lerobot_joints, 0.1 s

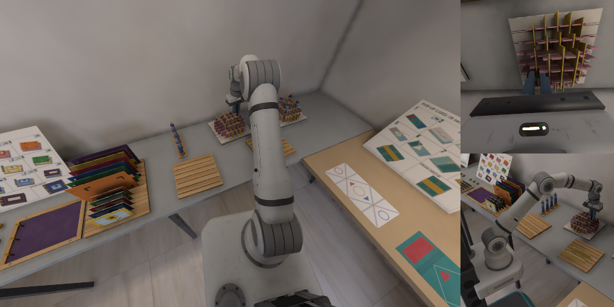R joints 4 47 71 0 61 -20, 724 -43 905, 0 0 -100, -28 96 -1, 10. Torso joints 458. Camera -3 136 1482, 60 -12 -79, -19 -98 0
{"j1.pos": 3.6, "j2.pos": 47.5, "j3.pos": 70.9, "j4.pos": -0.2, "j5.pos": 61.4, "j6.pos": -19.9, "grip.pos": 9, "t1.pos": 458.3}

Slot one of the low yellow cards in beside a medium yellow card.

{"j1.pos": 4.0, "j2.pos": 44.3, "j3.pos": 69.9, "j4.pos": -0.2, "j5.pos": 65.5, "j6.pos": -18.2, "grip.pos": 9, "t1.pos": 458.3}
